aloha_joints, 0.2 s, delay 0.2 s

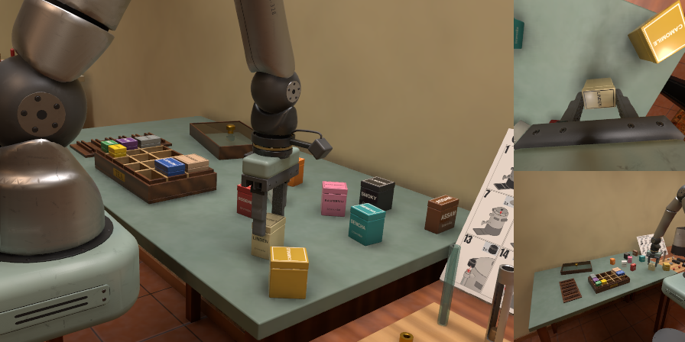R joints 6 26 8 134 -10 20 76, 397 6 56, 0 0 -100, -91 -41 0, 53. Torso joints 531. Base. Camera -112 -650 411, 56 77 -31, 81 -58 4
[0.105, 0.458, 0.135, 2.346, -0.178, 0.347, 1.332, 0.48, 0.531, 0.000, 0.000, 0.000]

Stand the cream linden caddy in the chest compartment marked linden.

[0.145, 0.324, 0.183, 2.334, -0.124, 0.492, 1.277, 0.39, 0.531, 0.000, 0.000, 0.000]
